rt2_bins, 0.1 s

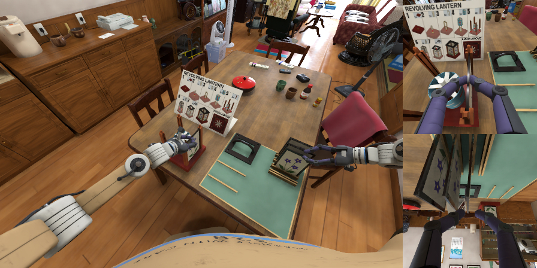R 365 -522 925, 52 57 -64, -74 68 0, 18, tips 0 -17 146, 0 17 146. L 528 -35 929, 64 -54 -55, -65 -76 -2, 0, tips 0 5 145, 0 -9 146. Base. Head -9 51. Camera 90 -15 1506, 62 -10 -78, -16 -99 0

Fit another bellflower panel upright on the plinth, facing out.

0 131 130 123 128 128 128 238 128 128 128 128 128 128 128 128 128 128 128 128 255 128 128 128 128 128 128 128 128 128 128 128
